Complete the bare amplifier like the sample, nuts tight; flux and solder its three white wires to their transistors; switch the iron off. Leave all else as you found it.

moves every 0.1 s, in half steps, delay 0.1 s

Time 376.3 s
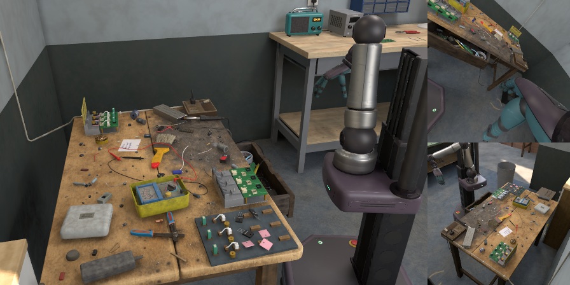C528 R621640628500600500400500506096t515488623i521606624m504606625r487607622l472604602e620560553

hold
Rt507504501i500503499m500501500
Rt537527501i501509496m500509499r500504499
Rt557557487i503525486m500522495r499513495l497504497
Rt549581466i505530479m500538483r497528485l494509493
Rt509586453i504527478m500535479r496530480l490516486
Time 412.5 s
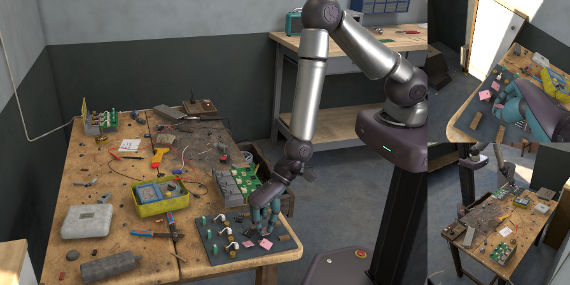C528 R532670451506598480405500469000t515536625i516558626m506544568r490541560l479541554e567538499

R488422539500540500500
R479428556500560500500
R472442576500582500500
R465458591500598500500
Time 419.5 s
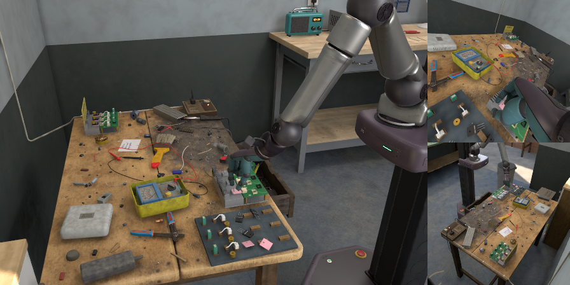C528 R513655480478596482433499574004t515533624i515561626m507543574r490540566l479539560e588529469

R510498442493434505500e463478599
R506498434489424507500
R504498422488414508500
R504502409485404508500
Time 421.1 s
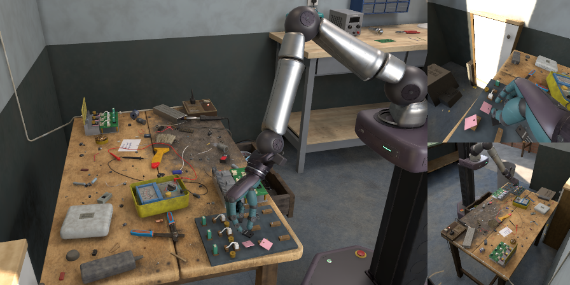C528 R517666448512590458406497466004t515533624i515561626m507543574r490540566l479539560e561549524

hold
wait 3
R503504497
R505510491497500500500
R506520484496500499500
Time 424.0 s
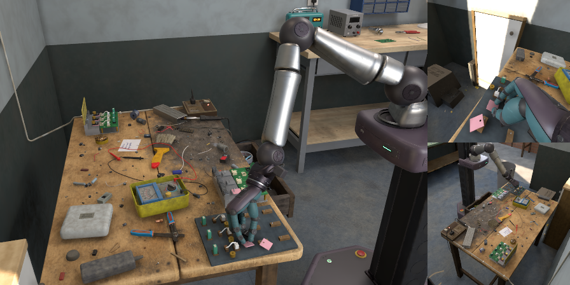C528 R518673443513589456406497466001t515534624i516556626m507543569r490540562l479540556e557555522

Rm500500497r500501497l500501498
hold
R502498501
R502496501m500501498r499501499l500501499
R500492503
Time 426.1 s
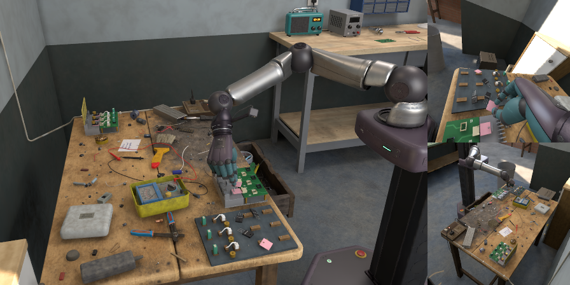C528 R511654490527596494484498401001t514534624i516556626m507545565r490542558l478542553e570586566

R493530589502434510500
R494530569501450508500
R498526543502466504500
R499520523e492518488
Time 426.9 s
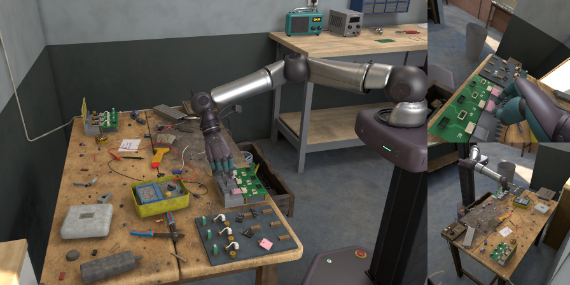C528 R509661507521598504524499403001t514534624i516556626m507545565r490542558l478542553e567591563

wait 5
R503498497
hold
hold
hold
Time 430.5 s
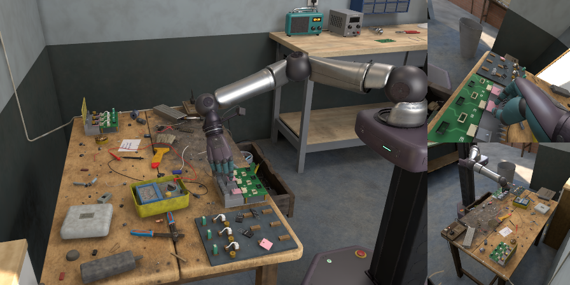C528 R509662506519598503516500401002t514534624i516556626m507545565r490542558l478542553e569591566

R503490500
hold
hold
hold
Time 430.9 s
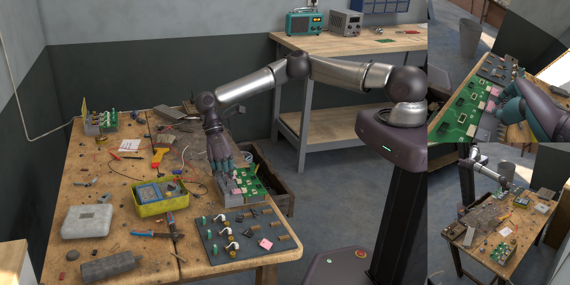C528 R509661506519598503516500401002t514534624i516556626m507545565r490542558l478542553e570590566

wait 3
R503502497502504501500
R503504497502506504500
hold
R503502500500504503500
hold
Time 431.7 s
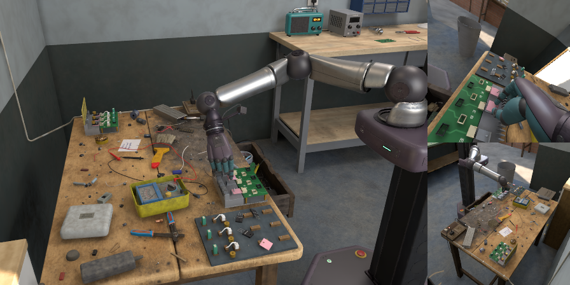C528 R509661506518598504514501401002t514534624i516556626m507545565r490542558l478542553e570590567

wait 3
R503500500
R503504500
R503506500
R501510498
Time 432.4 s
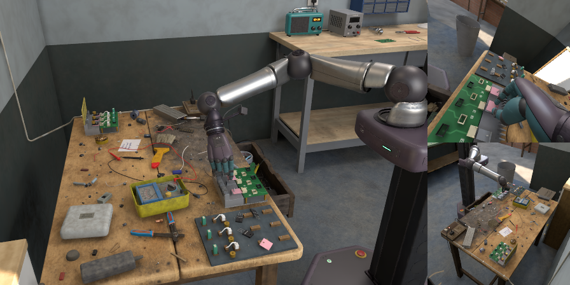C528 R510662506518598503513501401002t514534624i516556626m507545565r490542558l478542553e571590567

R501510498
R501512498
R500512500
R500512500
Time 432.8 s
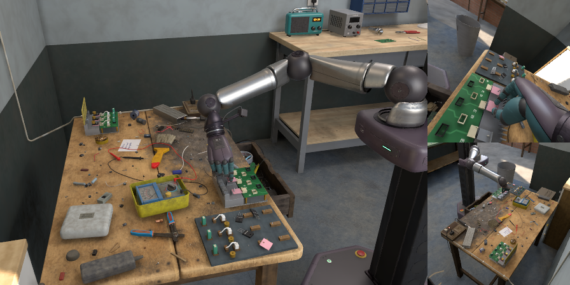C528 R510664506518598503513501401002t514534624i516556626m507545565r490542558l478542553e570591567

R500512500
R503510500
hold
R503504500
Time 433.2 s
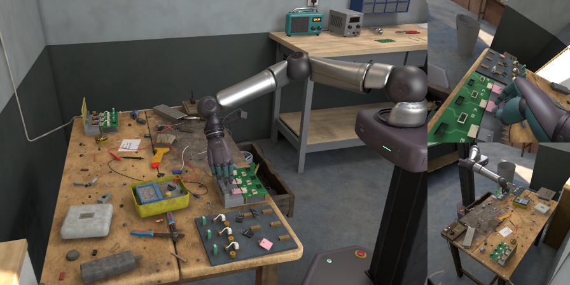C528 R509666506518598503513501401002t515534624i516556626m507545565r490542558l478542553e570592566

hold
hold
hold
R501496498r500501499
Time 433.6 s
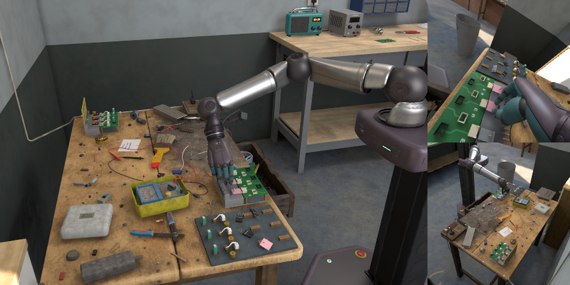C528 R509666506518598503513501401002t514534624i516556626m507545565r490542558l478542553e570592566

Rt501506498i501495498m500500502r500500501l501499501
Rt501502499i500501499m500498504r500500504l501498503
Rt501500500i500504500m500499508r501497505l501498506
Rt500499500i499505500r500499506
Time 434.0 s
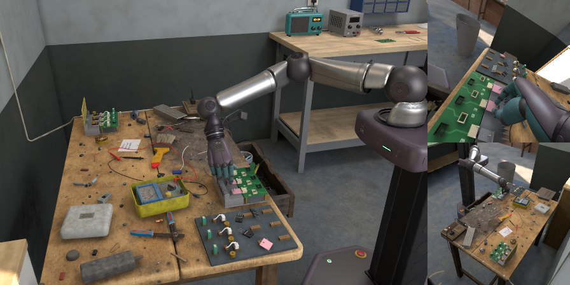C528 R509666506518598503513501401002t515534624i516557625m507543568r490541560l479540555e570592566

Rm499500505r500500505l500499504
R503498500t500499500r500500502
Rr500500501
hold
R502494501
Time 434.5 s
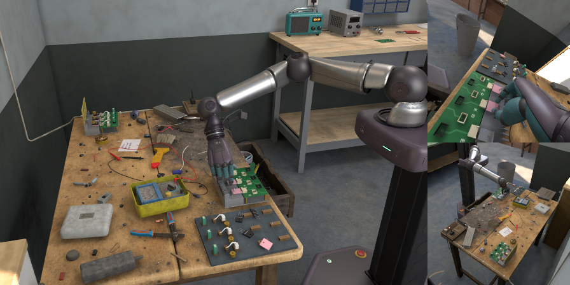C528 R509666506518598503513501401004t515533624i515561625m506543574r490540566l479539560e570592566

R501490498
R503480497500502500500
R503470490502504501500
R509458474503508503500e508478509
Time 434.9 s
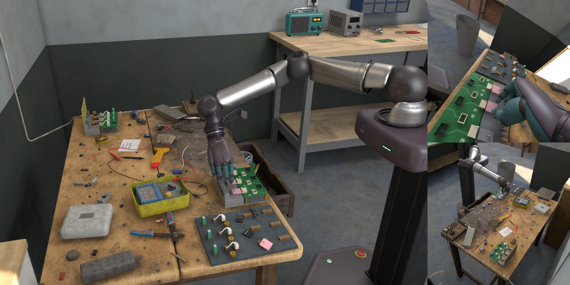C528 R509664506518598503513501401004t515533624i515561625m506543574r490540566l479539560e570591566

R516450453503514505500e508468509
R524448426505522507500
R531452403507530511500
R537458379509538511500
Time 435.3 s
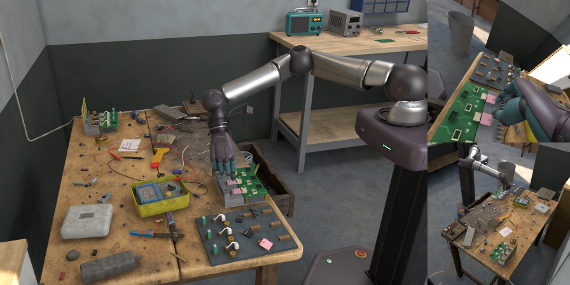C528 R511657499515599504505504400005t515533624i515561625m506543574r490540566l479539560e572587568

R540468366511542512500e491420474
R544478359511544512500
R545488355511544512500
R545498355511544512500
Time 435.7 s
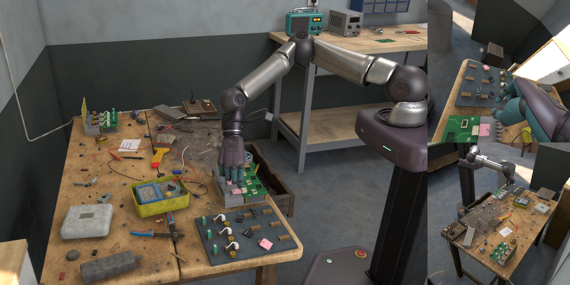C528 R517653479511599508483510402005t515533624i515561625m506543574r490540566l479539560e571574565

R544506353512544510500
R544516356512544510500e462378331
R542522362512544508500e472386305
R536530378509538508500e483410307
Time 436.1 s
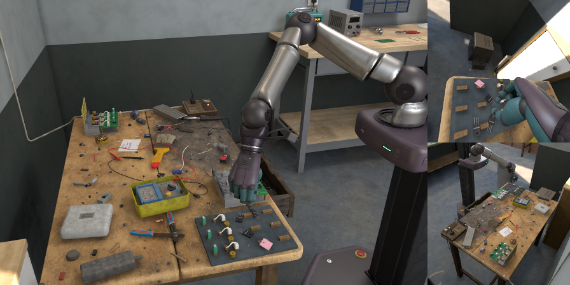C528 R523654457508599514460515410005t515533624i515561625m506543574r490540566l479539560e565556546

R529534398508532506500
R521536426506524505500
R515534452503516503500
R508528475502510501500
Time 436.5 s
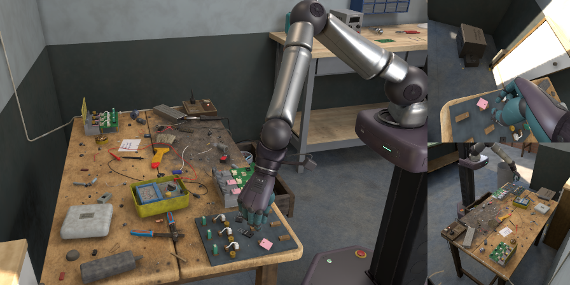C528 R527660440507598517445518419005t515533624i515561625m506543574r490540566l479539560e563543514

R505522491
hold
R503506500
hold
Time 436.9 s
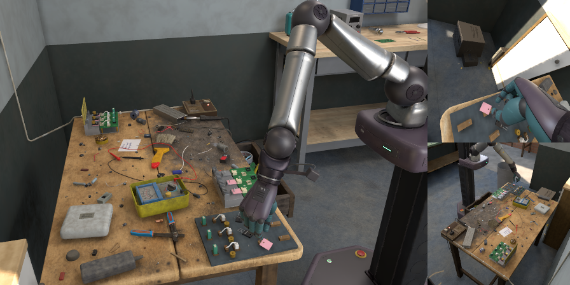C528 R528663439508598517443518420005t515533624i515561625m506543574r490540566l479539560e562543510

R502500501
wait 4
R502498504
hold
hold
hold
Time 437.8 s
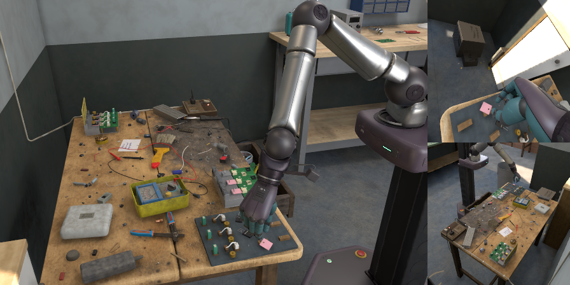C528 R528664439507598517443518420005t515533624i515561625m506543574r490540566l479539560e562543509

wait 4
R504506501
R506512502503500500500
R510524501
R510532501503500500500
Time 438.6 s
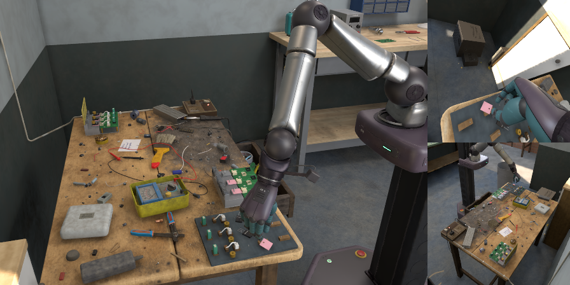C528 R528665439508598518443519420005t515533624i515561625m506543574r490540566l479539560e562543509

R509534502503500500500
R506530505
R505522507
R502514507e494510495
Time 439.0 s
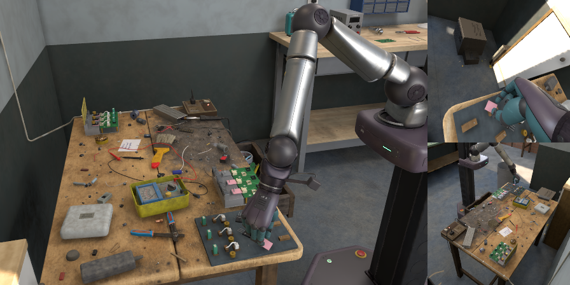C528 R529670439508598519443520420005t515533624i515561625m506543574r490540566l479539560e562545504

R502508504e494508500
hold
hold
hold
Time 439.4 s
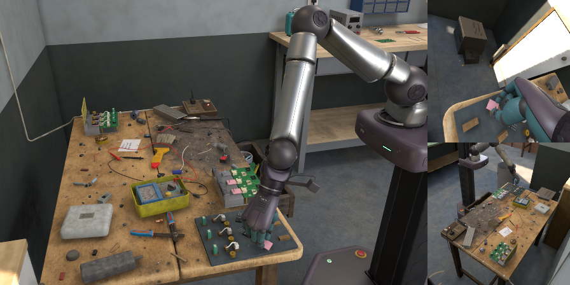C528 R529671440508598519443520420005t515533624i515561625m506543574r490540566l479539560e561546504

hold
hold
R502500501
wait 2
R502500501
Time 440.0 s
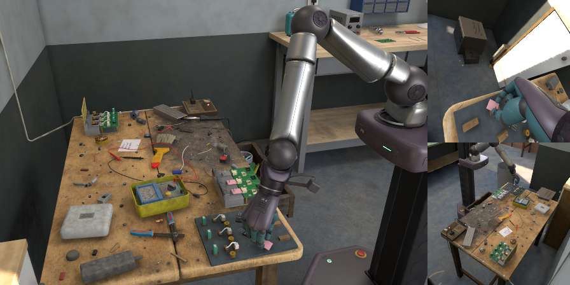C528 R529671440508598519443520420005t515533624i515561625m506543574r490540566l479539560e561546504

hold
hold
hold
R502500504t500504500i500496500
hold
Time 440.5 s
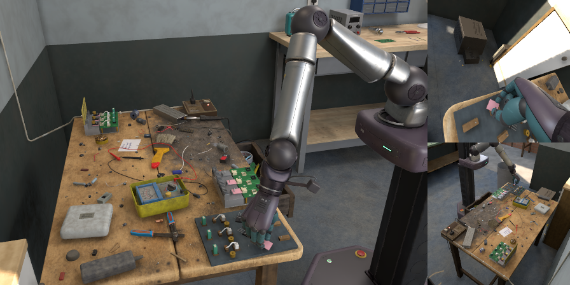C528 R529671440508598519443520420005t515533624i515561625m506543574r490540566l479539560e561546504

Rt500504500i500495500
Rt500504500i501495500
R502502501t500501500i500499500
Rt501505498i501495498m500500499r500500499l500500499
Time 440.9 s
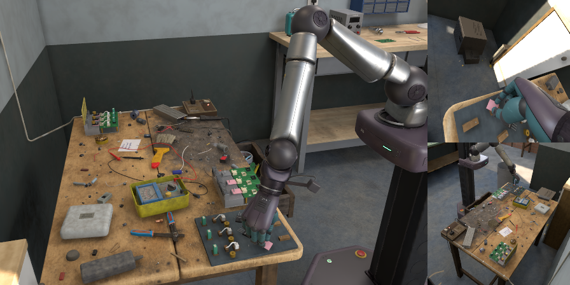C528 R529671440508598519443520420000t515535625i516558626m506543574r490540566l479539560e561546504

R502500501t501507497i501493497m501500497r500500497l501500497
hold
Rm500500497r500500497l501501497
Rm500500497r500500497l501500497
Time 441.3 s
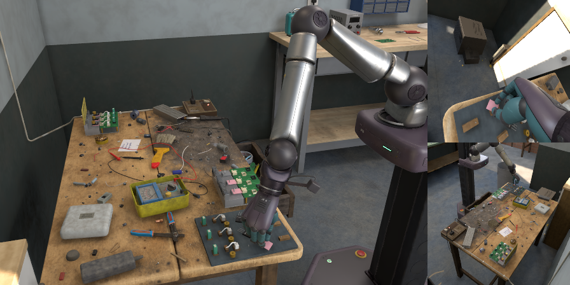C528 R529671440508598519443520420001t515535624i516557625m507543572r490540563l479539557e561546504

Rt500505499i501495499m500500497l500500498
Ri500496499m500500497r500501498l500501498
Rl500501499
hold
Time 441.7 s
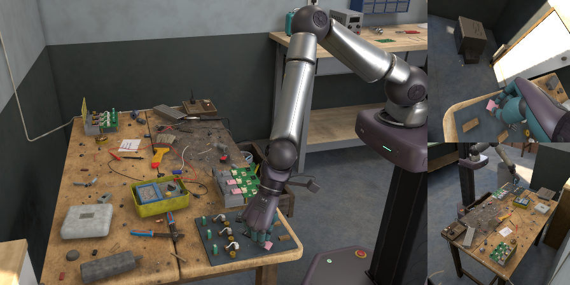C528 R529671440508598519443520420001t515535624i516557626m506544568r490541560l479540554e561546504

hold
R502496501
R503492500
R503478500
R502460501
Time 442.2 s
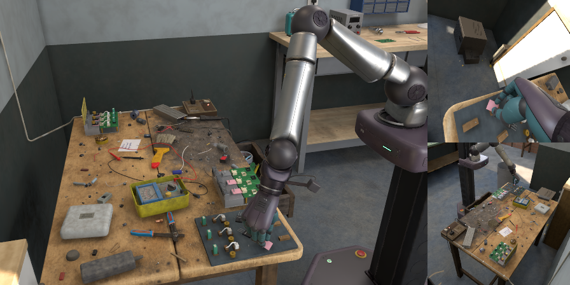C528 R530671440508598519443520421001t515535624i516557626m506544568r490541560l479540554e561545504

R498442512497496500500
R494430526497492500500
R487426552494484498500
R479428580493476496500
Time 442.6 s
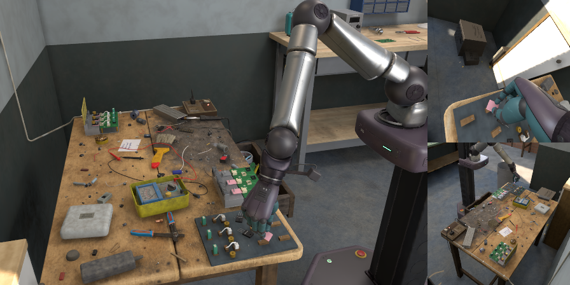C528 R529663441507598519445519419001t515535624i516557626m506544568r490541560l479540554e563543510

R472440607490468494500e510564701
R465452628485464493500e520594714
R460464639484460491500i501495498e531618708
R458472645484458491500t501506498e541626683
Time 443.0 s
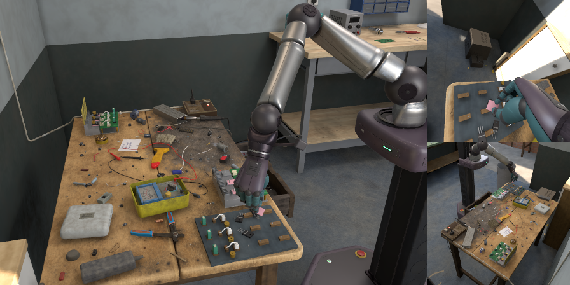C528 R525654457508599515459517410001t515535624i516557626m506544568r490541560l479540554e564548537

R458480648484456491500t501507498i501494498m500501499r499501499e544626648
R458488648485456490500t501508498i501493498m500501498l500501499e543620616
R458498648485456490500r500501498
R458508648488456490500m500500498l500501499
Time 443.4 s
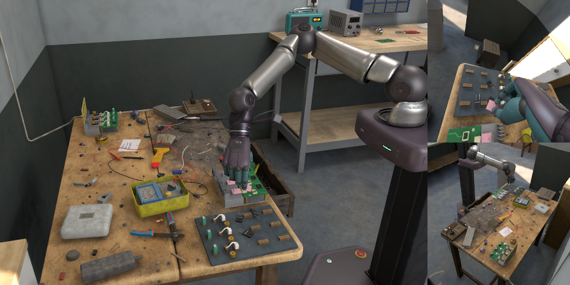C528 R518651479510599508480510402001t515535624i516557626m506545566r490541559l479541554e571567562

R459516647489456488500r500501499l500500499
R459524644490456487500e498574509
R462528634490458487500
R466534623492462488500
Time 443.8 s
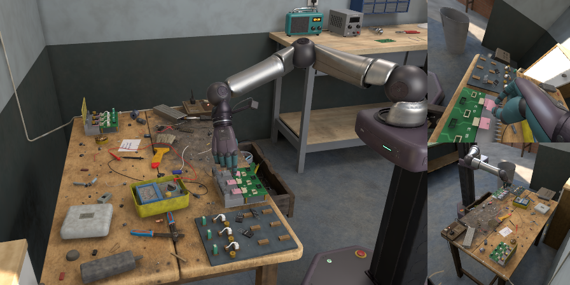C528 R510654504516599504506503400001t515535625i516557626m507545565r490542558l478541553e573584569

R472534600493468489500
R479534577497476492500
R487528549500484494500
R492520528
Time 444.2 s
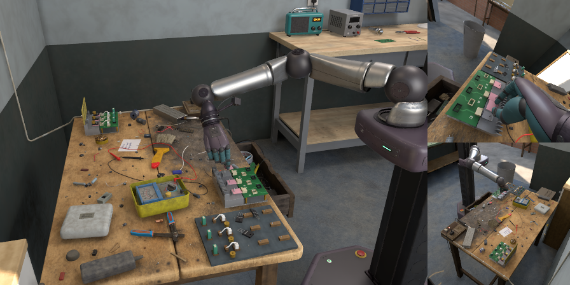C528 R507659518520598503521499402001t515535625i516557626m507545565r490542558l478541553e569590565

R497512513t501505498i501495498
Rt501504499i501496499m500500501r500499501l501500501
Rm500499502r500499502
Rl501499502
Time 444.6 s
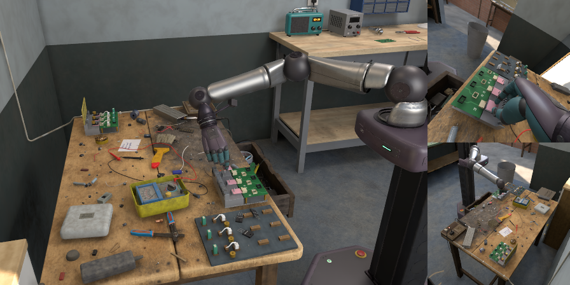C528 R506661520521598504523499403001t515535624i517557626m507544566r490542559l479541553e568591564

Rm500500502
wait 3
R503498497
hold
hold
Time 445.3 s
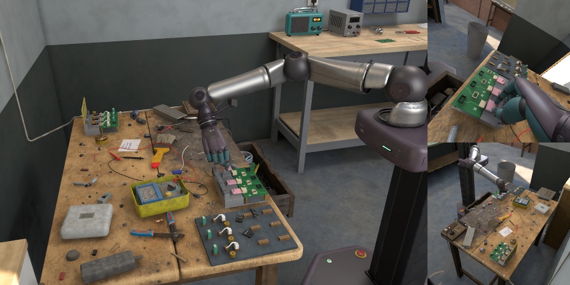C528 R506661520521598504523500403001t515535624i517557626m507544568r490541560l479540555e568591564

R503498497
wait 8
R503500500501506498500
R500504500501512498500
R500504500501514498500
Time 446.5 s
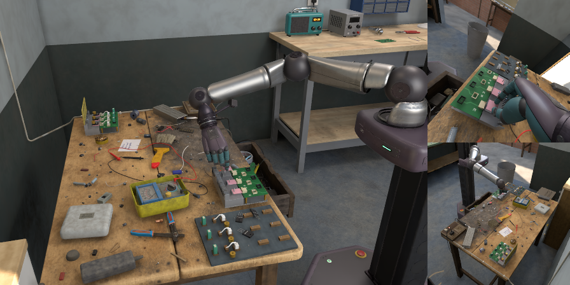C528 R506661519521598504522500403001t515535624i517557626m507544568r490541560l479540555e568591564

hold
hold
hold
hold
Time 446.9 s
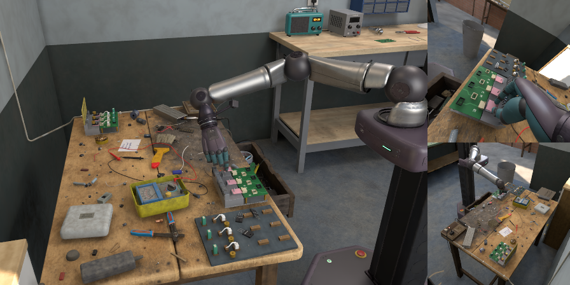C528 R506662520522598504516500401001t515535624i517557626m507544568r490541560l479540555e569591565

R503500500
R503502500
R503506500
R503508500
R503510500
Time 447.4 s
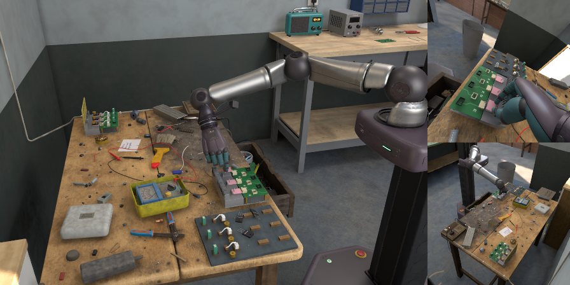C528 R506662520522598504516500401001t515535624i517557626m507544568r490541560l479540555e569591565

R503510500
R503510500
R501510498
R501510498e495514496
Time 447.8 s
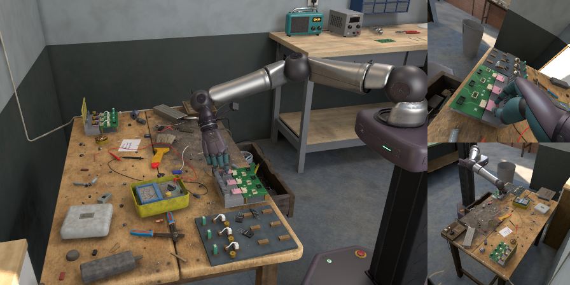C528 R506664520522598504516500401001t515535624i517557626m507544568r490541560l479540555e569592565

R501512498e495514496
Re497512497
R503506500
hold
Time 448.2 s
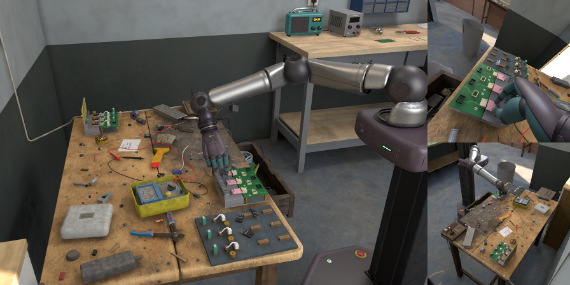C528 R506666520522598504516500401001t515535625i517557626m507544568r490541560l479540555e569594565

hold
hold
Rt500504499r500500501
R501496498t500503499i500498499m500500502r500500502l500500501
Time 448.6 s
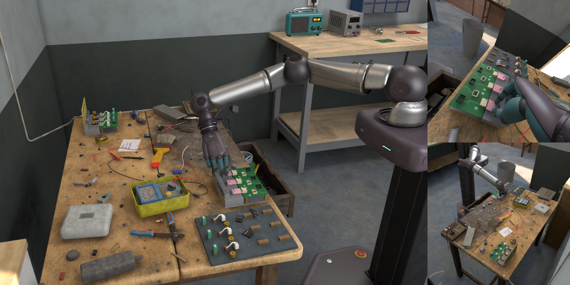C528 R506666520522598504516500401001t515535625i517557626m507544568r490541560l479540555e569594565

Rt500500499i499501499m500499504r500498503l500500502
Rt500498500i499503500m500499504r500498504
Ri499503500m500499504l500500502
Rm500500502r500500502
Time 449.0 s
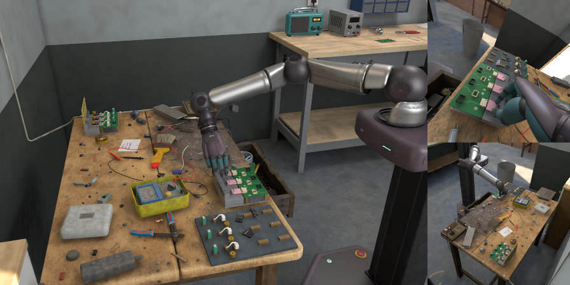C528 R506666520522598504516500401003t515534624i516560625m507543573r490539564l479540557e569594565

Rt500499500m500501502l500500502
R503498500r500501501
Rr500501501
R503496500l500499501
R503490500
R503480497500502500500
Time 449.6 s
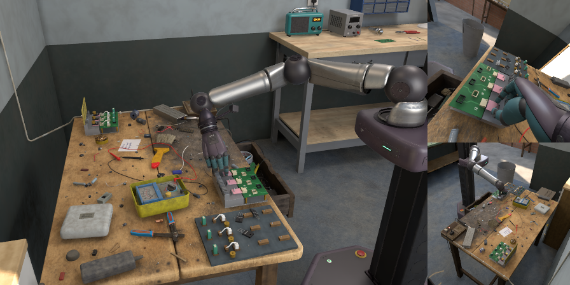C528 R506666520522598504516500401004t515533624i515561625m507544574r490540566l478539559e569593565

R504470493500506500500l501500500
R504460483500518500500
R506454471502534501500
R512454452502558501500e542464546
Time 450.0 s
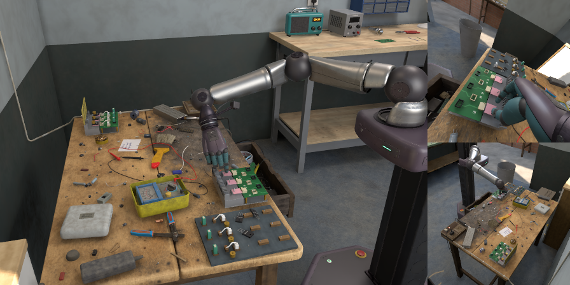C528 R506661518522598503512500401004t515533624i515561625m507544574r490540566l479539559e570591566

R515458436500578500500e554456554
R518464421500594500500e564442555
R520472412498604499500e559422542
R522480406497610500500e544396519
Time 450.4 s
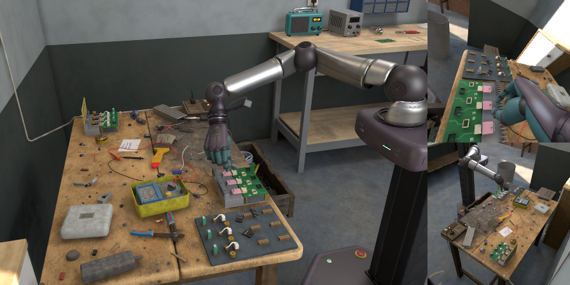C528 R508655509522598496472502404005t515533624i515561625m507544574r490540566l479539559e577584573

R522488406497612500500e523354480
R523494412499604502500e496326434
R522500422499592502500e475304376
R521504429499582502500
